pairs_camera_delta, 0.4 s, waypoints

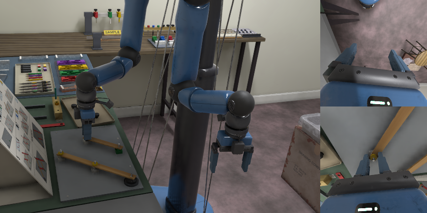R -286 109 1418, -8 89 45, 33 45 -83, 27. L 215 190 1138, -7 89 45, 99 0 16, 94. Base. Camera 1604, 7 -89 -45

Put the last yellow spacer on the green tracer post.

R: position x=+0 y=-4 z=-2 rotation rx=+0.0 ry=+0.1 rz=-0.1 grip=+4 | L: position x=+0 y=+0 z=+0 | base forward=+0 left=+0 turn_left=+0.0
